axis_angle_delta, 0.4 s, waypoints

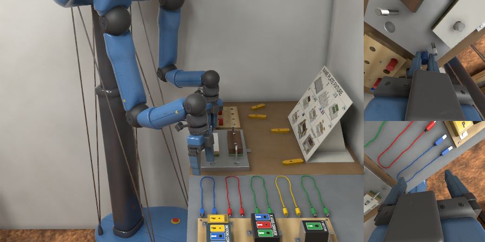R 475 -330 138, 13 -4 -99, -4 -100 3, 94. L 311 109 57, 0 0 -100, -57 -82 0, 18. Base. Camera 1046 -1546 964, -42 79 -44, 89 46 -3

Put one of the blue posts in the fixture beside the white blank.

right position: 0.0 0.0 0.0
left position: 0.0 0.1 -0.9; gripper: 0.8
